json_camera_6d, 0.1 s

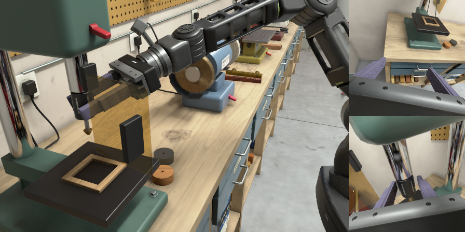R -173 -19 570, -78 52 -35, -57 -37 73, 54. L 68 231 340, -61 30 73, 63 -38 68, 110. Camera 536, -2 -89 -45
{"right": {"position": [-0.173, -0.019, 0.570], "rotation": [-0.251, -0.773, -0.582, -0.573, -0.366, 0.733], "gripper": 0.054}, "left": {"position": [0.068, 0.231, 0.340], "rotation": [-0.483, -0.875, -0.045, 0.629, -0.382, 0.677], "gripper": 0.110}}

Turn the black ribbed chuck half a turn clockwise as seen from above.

{"right": {"position": [-0.173, -0.019, 0.570], "rotation": [-0.221, -0.763, -0.608, -0.700, -0.310, 0.643], "gripper": 0.054}, "left": {"position": [0.068, 0.231, 0.339], "rotation": [-0.482, -0.875, -0.044, 0.629, -0.381, 0.678], "gripper": 0.110}}
